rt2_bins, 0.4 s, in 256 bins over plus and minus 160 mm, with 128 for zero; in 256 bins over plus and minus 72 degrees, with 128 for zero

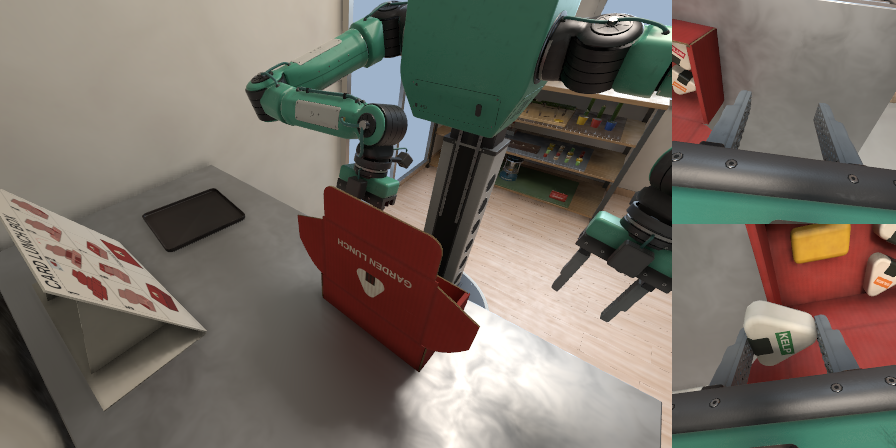R 538 35 159, 25 0 -97, 0 100 0, 56. L 454 412 185, 20 -14 -97, 4 99 -13, 60. Base. Camera 940 350 570, -58 -54 -62, -68 73 0

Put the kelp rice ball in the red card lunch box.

0 158 168 96 127 128 127 127 128 128 128 128 128 128 117 128 128 128
